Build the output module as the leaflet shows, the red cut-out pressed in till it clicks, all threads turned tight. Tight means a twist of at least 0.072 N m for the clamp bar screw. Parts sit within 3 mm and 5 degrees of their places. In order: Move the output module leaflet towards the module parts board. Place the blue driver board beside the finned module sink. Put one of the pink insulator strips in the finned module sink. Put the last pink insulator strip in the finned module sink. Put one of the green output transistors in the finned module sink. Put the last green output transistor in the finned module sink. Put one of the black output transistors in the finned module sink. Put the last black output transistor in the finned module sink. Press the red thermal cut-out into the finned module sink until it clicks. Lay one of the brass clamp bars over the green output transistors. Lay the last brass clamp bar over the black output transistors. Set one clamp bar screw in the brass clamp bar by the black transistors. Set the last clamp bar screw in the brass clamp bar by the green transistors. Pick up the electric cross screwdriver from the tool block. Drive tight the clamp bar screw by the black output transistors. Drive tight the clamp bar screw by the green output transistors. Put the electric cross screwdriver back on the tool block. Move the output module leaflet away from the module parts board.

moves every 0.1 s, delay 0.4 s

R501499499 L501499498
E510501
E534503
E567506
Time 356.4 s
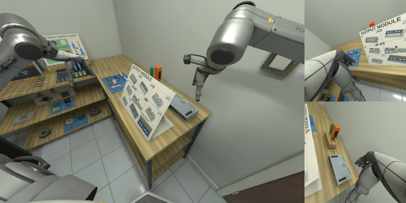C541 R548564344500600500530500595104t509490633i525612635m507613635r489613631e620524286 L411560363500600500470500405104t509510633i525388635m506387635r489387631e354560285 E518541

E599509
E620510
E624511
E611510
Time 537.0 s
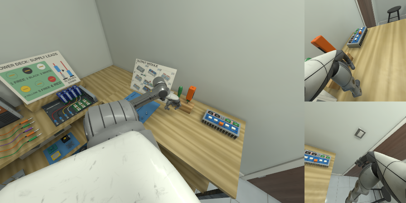C545 R616562275500600500589500545104t509490633i525612635m507613635r489613631e626522183 L531640372496600491401495485022t515476622i517423623m507453580r489456571e435619338 E563545

L452499526503488500500
L452499526503489500500
L453499525502489500500e486497487
L453499524502488500500
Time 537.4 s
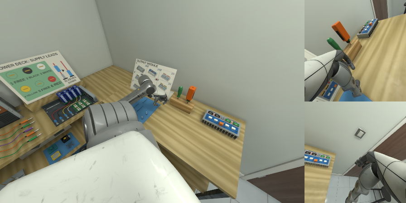C545 R616562275500600500589500545104t509490633i525612635m507613635r489613631e626522183 L511640383499600493405497468022t515476622i517423623m507453580r489456571e422617329 E563545

L453500525502488501500
L453501525503488501500
L455505524503489501500
L458510522502489500500
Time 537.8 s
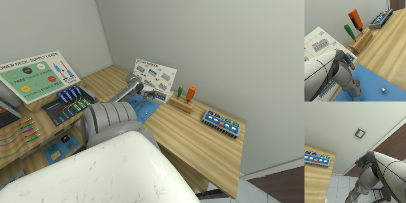C545 R616562275500600500589500545104t509490633i525612635m507613635r489613631e626522183 L490640395501600496412499452022t515476622i517423623m507453580r489456571e413614323 E563545

L468517516502490500500
L479522510502492501500
L491521505
L498515501501499501500
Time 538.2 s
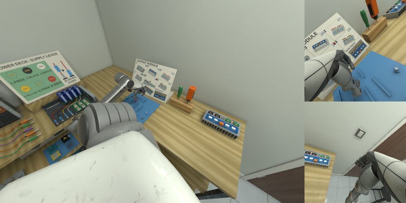C545 R616562275500600500589500545104t509490633i525612635m507613635r489613631e626522183 L470641407502600499422501438022t515476622i517423623m507453580r489456571e408612318 E563545

L500507499
L500502498
hold
hold
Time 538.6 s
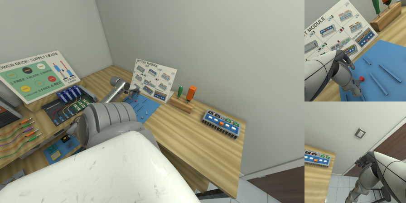C545 R616562275500600500589500545104t509490633i525612635m507613635r489613631e626522183 L460649412501600501429502429022t515476622i517423623m507453580r489456571e409614315 E563545

hold
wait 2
L500502499500499499500t500496500i500503500
L499506498t501495500i501505500e506506498
L499508498t501495500
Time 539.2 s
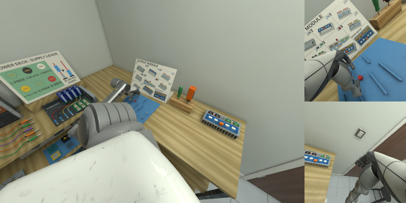C545 R616562275500600500589500545104t509490633i525612635m507613635r489613631e626522183 L460651412501600502429502429022t515476622i517423623m507453580r489456571e410615315 E563545

L500507498t500497499
L500507499t500499500
L500507499500499500500i500501500
L499507499
L499506499
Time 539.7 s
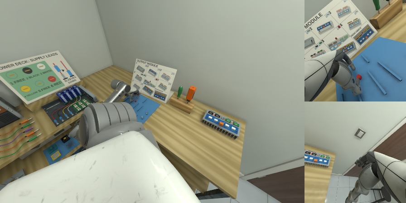C545 R616562275500600500589500545104t509490633i525612635m507613635r489613631e626522183 L460654412502600501430502429016t516472622i518427623m507453580r489456571e411617314 E563545

L500503499
hold
hold
Lt500498500i500501500
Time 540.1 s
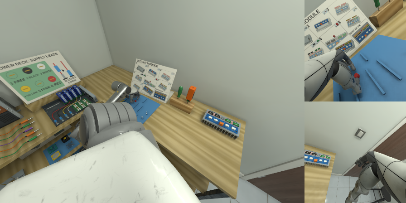C545 R616562275500600500589500545104t509490633i525612635m507613635r489613631e626522183 L460658412502600501431502428014t516471622i518428623m507453580r489456571e412618313 E563545

Lt501495500i500504500
Lt501495500i500504500
Lt501495500i500505500
Lt501495500i501505500
Lt501495500i501505500
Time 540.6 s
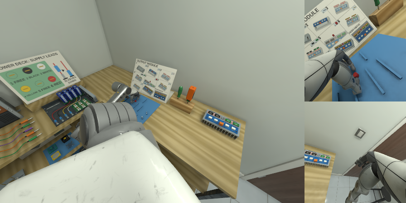C545 R616562275500600500589500545104t509490633i525612635m507613635r489613631e626522183 L460659412502600501431502428014t516470622i518428623m507453580r489456571e412619313 E563545

Lt501495500i501505500
Lt501494498i501505497m500500499r500500499
Lt501488495i502511494m500500496r500500497
Lt502483492i503516490
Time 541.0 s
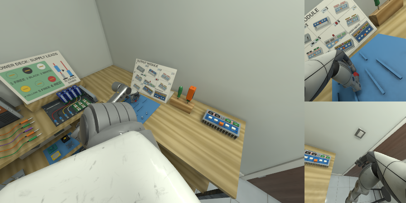C545 R616562275500600500589500545104t509490633i525612635m507613635r489613631e626522183 L460659412502600501431502428005t517464622i518434624m507453580r489456571e412619313 E563545

Lt501483493i502515492m500500497r500500497
Lt501483493i502516492m500500497r500500497
Lt502483494m500500497r500500497
Lt502483493m500500497r500499497
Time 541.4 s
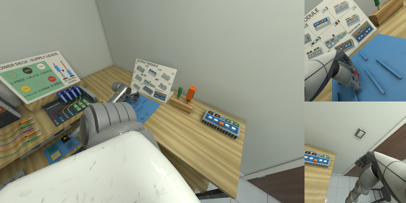C545 R616562275500600500589500545104t509490633i525612635m507613635r489613631e626522183 L460659412502600501431502428002t518462622i519436623m507453579r489456570e412619313 E563545

Lt501483493m500500497r500499497
Lt501483493m500500497r500499497
L500494498t501483493m500500497r500499497
L500489498t501483493m500500497
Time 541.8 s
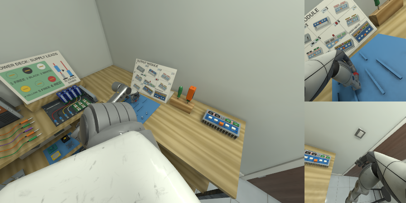C545 R616562275500600500589500545104t509490633i525612635m507613635r489613631e626522183 L460659412502600501431502428001t518461622i519436623m507453574r489456566e412619313 E563545

L499486499t501483493m500499498r500499498
L500484499t501483493m500499498r500499499
L504476497500501500500t501483493
L510469493500503500500t501483493
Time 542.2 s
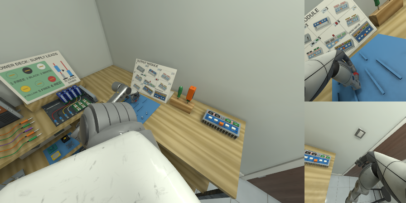C545 R616562275500600500589500545104t509490633i525612635m507613635r489613631e626522183 L460658412502600501431502428001t518461622i519436623m507453570r489455562e412619313 E563545

L521471486500504500500t501483493
L532476480500504500500t501483493
L540484476500503499500t501483493e510508503
L542492475500503499500t501483493e514512502
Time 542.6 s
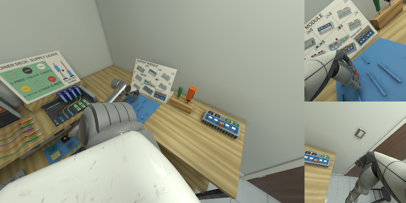C545 R616562275500600500589500545104t509490633i525612635m507613635r489613631e626522183 L461651412502600501430502428001t518461622i519436623m507452568r489454560e410616314 E563545

L543497475500504500500t501483493e515512502
L543498475500504500500t501483493e516512504
L542499474499504500500t501483493e518513504
L542499474499504499500t501483493
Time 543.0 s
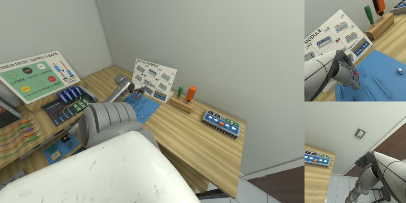C545 R616562275500600500589500545104t509490633i525612635m507613635r489613631e626522183 L474641404502600502427502432001t518461622i519436623m507452567r489454560e411616316 E563545

L543498474500504499500t501483493
L543499474500504500500t501483493
L542499474500504500500t501483493
L542499475500504499500t501483493
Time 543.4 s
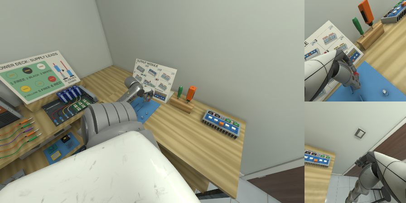C545 R616562275500600500589500545104t509490633i525612635m507613635r489613631e626522183 L493640393501600501423502436001t518461622i519436623m507452567r489454560e418621317 E563545

L543498475500504499500t501483493
L543498474500504500500t501483493
L542499474500504500500t501483493
L542499474499504499500t501483493e536513505
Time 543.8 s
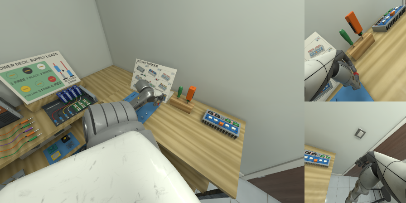C545 R616562275500600500589500545104t509490633i525612635m507613635r489613631e626522183 L511640383501600502419502441001t518461622i519436623m507452567r489454560e427627319 E563545

L543498475499503499500t501483493
L544498476500503500500t501483493
L544499477500504500500t501483493
L544499478500504499500t501483493
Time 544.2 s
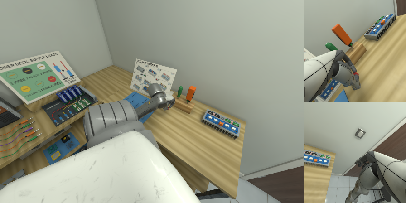C545 R616562275500600500589500545104t509490633i525612635m507613635r489613631e626522183 L530640372501600502416502446001t518461622i519436623m507452567r489454560e439631322 E563545

L545499480500504499500t501483493
L546499483500504500500t501483493
L547499485500504500500t501483493
L547498488500504499500t501483493
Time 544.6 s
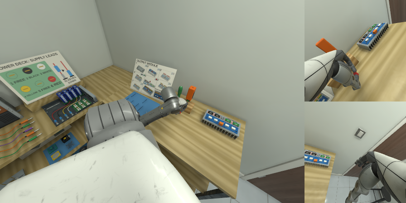C545 R616562275500600500589500545104t509490633i525612635m507613635r489613631e626522183 L549640362502600501414502450001t518461622i519436623m507452567r489454560e456636325 E563545

L548498491500504499500t501483493
L548498494500503499500t501483493
L548498499500503499500t501483493
L548499502500504499500t501483493
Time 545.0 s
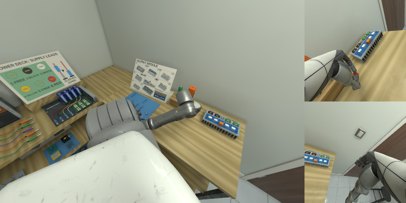C545 R616562275500600500589500545104t509490633i525612635m507613635r489613631e626522183 L569640355501600501411502455001t518461622i519436623m507452567r489454560e473637327 E563545

L548499505501504499500t501483493
L547499508501503499500t501483493i503516493
L547499509500503499500t501483493
L545500508500504499500t501483493
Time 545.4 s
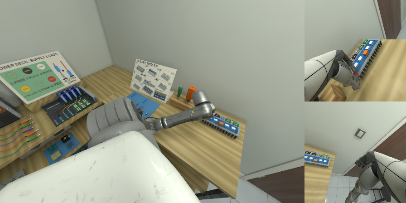C545 R616562275500600500589500545104t509490633i525612635m507613635r489613631e625522183 L590640353502600501409502460001t518461622i519436623m507452567r489454560e492634329 E563545

L539502507t501483493
L532505506500502499500t501483493
L519509503t501483493
L506511501t501483493
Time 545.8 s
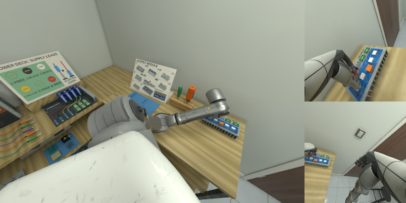C545 R616562275500600500589500545104t509490633i525612635m507613635r489613631e625522183 L611640356501600501406501465001t518461622i519436623m507452567r489454560e509627332 E563545

L499508500501500498500t501483493
Lt501483493
L499499500t501483493
Lt501483493
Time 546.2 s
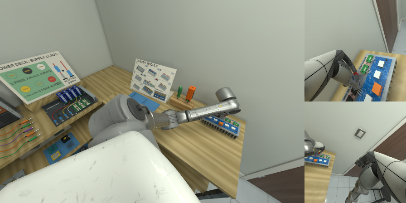C545 R615562274500600500589500545104t509490633i525612635m507613635r489613631e625522183 L625643358501600500405501468001t518461622i519436623m507452567r489454560e520621333 E563545

Lt501483493
Lt501483493
Lt501483493
Lt501483493
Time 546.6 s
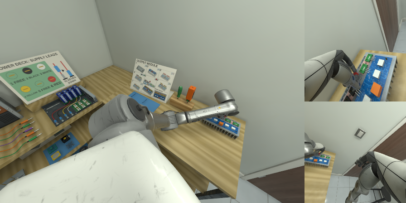C545 R616562274500600500589500545104t509490633i525612635m507613635r489613631e625522183 L626645358502600501405503468001t518461622i519436623m507452567r489454560e519622332 E563545

Lt501483493
Lt501483493
Lt501483493
Lt501483493
Lt501483493
L499500500500500501500t501483493
L499502501501500503500t501483493
L499503501501499504500t501483493
L499503500t501483493
L499503499t501483493
L499502499t501483493
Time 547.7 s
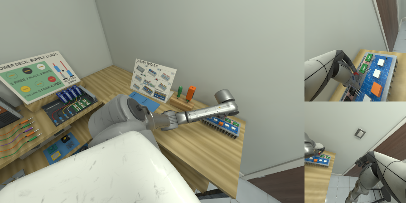C545 R616562274500600500589500545104t509490633i525612635m507613635r489613631e625522183 L626645358501600501405501468001t518461622i519436623m507452567r489454560e519622332 E563545

L499502499t501483493
L499502499t501483493
L499502499t501483493
L499501499t501483493
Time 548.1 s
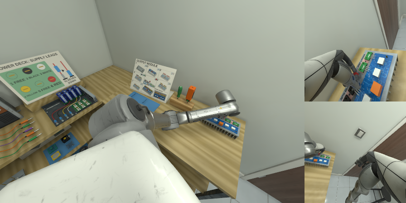C545 R616562274500600500589500545104t509490633i525612635m507613635r489613631e625522183 L625647359498600502405499467001t518461622i519436623m507452567r489454560e520621332 E563545

L499501499t501483493
L499500499t501483493
Lt501483493
Lt501483493
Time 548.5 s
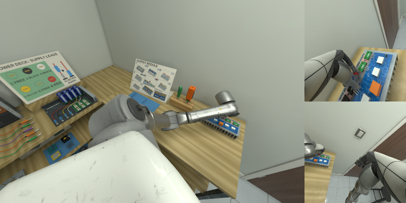C545 R616562274500600500589500545104t509490633i525612635m507613635r489613631e625522183 L626648359498600502405499467001t518461622i519436623m507452567r489454560e520621332 E563545

Lt501483493
L499500499t502474487i505524485m500500501
L499503500t504466480i507531477
L499506500t504465479
L499508499t504464479i507532476
L499510499t504464480m500500499
L499511500t504464480
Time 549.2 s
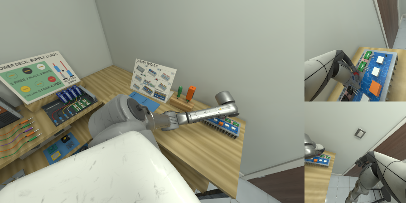C545 R616562274500600500589500545104t509490633i525612635m507613635r489613631e625522183 L626649359498600502405499467001t518461622i519436623m507452568r489454560e520622332 E563545

L499512500t505465480
Lt504465481
Lt504465481i507533477
Lt504465481
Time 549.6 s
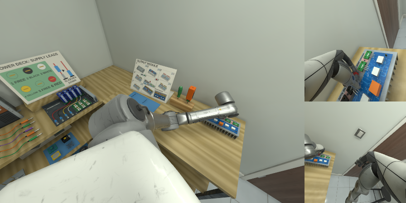C545 R616562275500600500589500545104t509490633i525612635m507613635r489613631e626522183 L626649359499600502405500467001t518461621i519436623m507452568r489454560e521622332 E563545

L499512499t504465481
Lt504465481
Lt504465481
L499513499t504465482
L499515499t504465482
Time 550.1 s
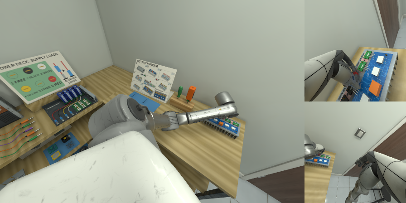C544 R616562275500600500589500545104t509490633i525612635m507613635r489613631e626522184 L627649360499600502405500467002t518461621i519436622m507452567r489454560e521622332 E563545

L498516499t504464482
L499516499t504464482
L499517499t504464482
L499517499t504464482
Lt505464482
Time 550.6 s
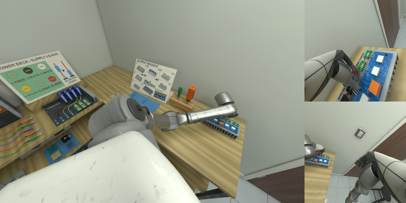C544 R616562275500600500589500545104t509490633i525612635m507613635r489613631e626523184 L627650360499600502405500467002t518461621i519436622m507452567r489454560e521622332 E563545

L498517499t505464482i507532479
Lt505464482
Lt505464482
Lt505464482
L500504500500500500500t504468486i506529483
L499509499500500501500t503473489i505525487m500499499r500499499
L499512499t502478492i504520490m500499498r500499498
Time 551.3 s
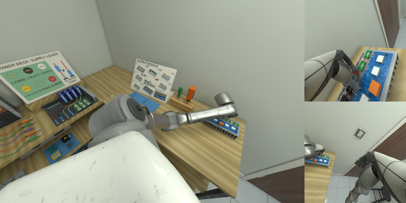C544 R616562275500600500589500545104t509490633i525612635m507613635r489613631e627523184 L627650360500600503405501467002t518462620i519436621m507452567r489454560e521622332 E563545

L498510498t502482495i503514494r500499498
L498508499499500501500t501488497i502509497
L498506499t501491498i501507498m500500501r500500501
L499504498t500492499i499506499
L499501498t501493499i500505499
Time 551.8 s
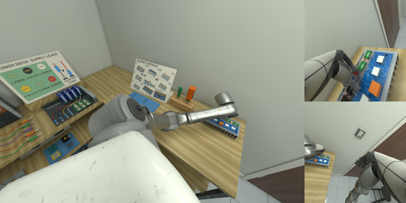C545 R616562275500600500589500545104t509490633i525612635m507613635r489613631e626522184 L627650360500600503405501467003t518463621i519437622m507451566r489453559e521622332 E563545

L498500499t500494499i500504499m500501502r500501501
Lr500501502
Lt500495499m500501503r500501502
Lt500495499i501504499r500501502
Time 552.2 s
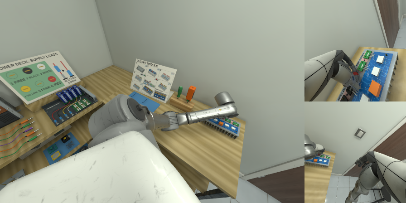C545 R616562275500600500589500545104t509490633i525612635m507613635r489613631e626522183 L626650359499600502405500467003t518462622i519437623m507451566r489453559e520622331 E563545

Lt500495499m500500503r500501502
L499499499t500496499r500501502
Lt500496499
Lt500496499m500501501r500500501
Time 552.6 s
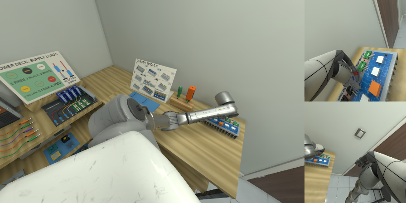C545 R616562275500600500589500545104t509490633i525612635m507613635r489613631e625522183 L626649359499600502405500468002t518462622i519436623m507452569r489454561e520622331 E563545

Lt500496498
L499499499t499496498
Lt499496498
Lt499496499
Lt499496499
Lt499497499i500503499
L499501499t500499500i500501500
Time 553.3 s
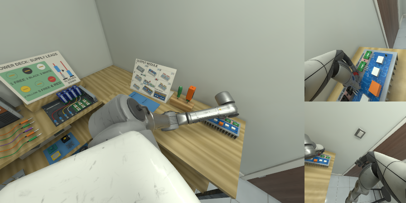C545 R616562274500600500589500545104t509490633i525612635m507613635r489613631e625522183 L626649359499600502405499467002t518462622i519436624m507453572r489455564e520622331 E563545

L499502500t500501500i500499500
L498502500
Lt500501500i500499500
Lt500501500i500499500
Lt500504500i500496500
hold
Li499496500
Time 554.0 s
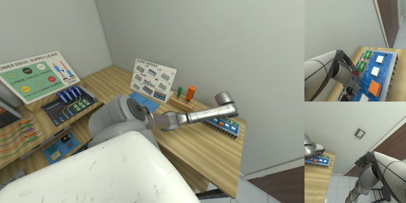C545 R616562274500600500589500545104t509490633i525612635m507613635r489613631e625522183 L626650359499600502405499468004t517464623i519434624m507453572r489455564e520622331 E563545

Li499499500m500500502r500501502
Lm500500505r500501504
Li500501500m500500506r500501505
Lm500500505r500501504
Lr500501503
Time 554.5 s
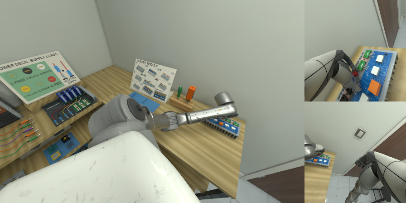C545 R616562274500600500589500545104t509490633i525612635m507613635r489613631e625522183 L625650359499600502405499467010t517467622i519430624m507453572r489455564e519622331 E563545

L500496499r500500502
L499487499
L494479500
L478479502500499500500m500500501
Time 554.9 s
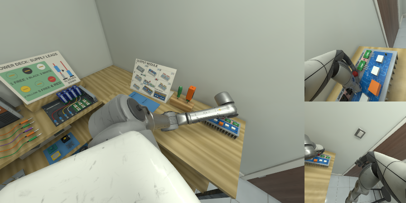C545 R616562274500600500589500545104t509490633i525612635m507613635r489613631e625522183 L625650359499600502405499467010t517468622i518430623m507453578r489456569e519622331 E563545

L461484504499497500500
L451491506499496500500
L447496507500496500500
L446498506500497501500
